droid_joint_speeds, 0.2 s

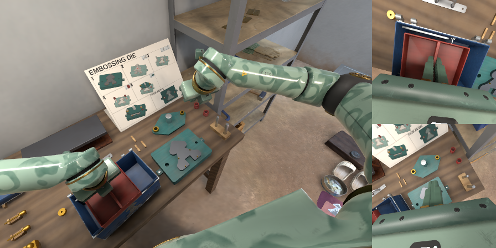R joints 63 46 -70 113 -164 97 30, 508 -199 1086, 50 3 -87, 6 -100 0, 0. L joints 78 33 -113 118 -157 93 95, 365 146 958, 23 12 -97, 45 -89 -1, 5. Torso joints 469. Base. Camera 101 -26 1500, 58 -21 -78, -34 -94 0

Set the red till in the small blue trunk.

[0.00, -0.01, 0.00, 0.00, -0.01, 0.01, 0.00, 1.00, 0.01, 0.19, -0.01, 0.08, -0.01, -0.09, -0.06, 1.00, 0.000, 0.000, 0.000, 0.00]
